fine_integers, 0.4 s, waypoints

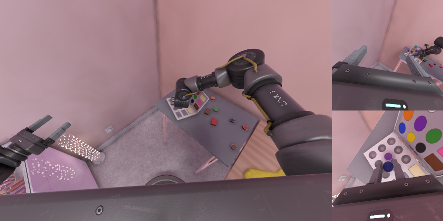R 639 -121 68, 64 -8 -76, -12 -99 1, 30. L 391 435 255, 91 -41 -7, -40 -91 9, 110. Camera 125 -4 648, 61 -3 -79, -6 -100 0
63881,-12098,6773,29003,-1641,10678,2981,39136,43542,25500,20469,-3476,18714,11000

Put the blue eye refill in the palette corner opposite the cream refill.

70077,-7853,5292,29064,-1565,10843,1994,39137,43556,25479,20458,-3478,18711,11000
